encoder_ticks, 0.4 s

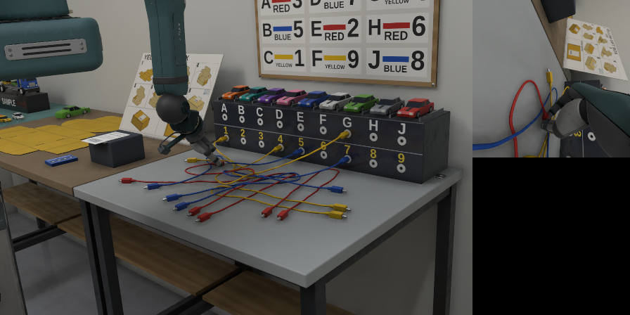R joints -37 78 106 -53 -50, 480 295 15, 57 -15 -81, 26 97 0, 0, tips 15 37 124, 16 58 126, 6 44 67. Torso joints 809. Base. Camera -28 -909 407, 41 87 -28, 89 -44 -7
1628,2930,3251,1446,1474,0,15,37,124,16,58,126,6,44,67,809,0,0,2048

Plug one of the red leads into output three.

1618,2838,3300,1488,1475,0,16,48,120,18,44,121,6,45,63,809,0,0,2048
